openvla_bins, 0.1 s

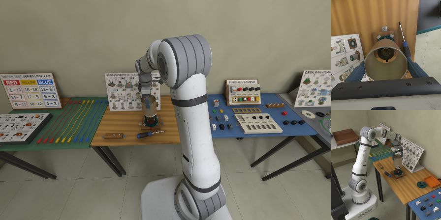R -106 -57 742, 0 70 71, 3 71 -70, 95. Base. Camera 710, 0 -71 -71

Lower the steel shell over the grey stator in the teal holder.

128 130 130 128 128 128 197 128 128 128
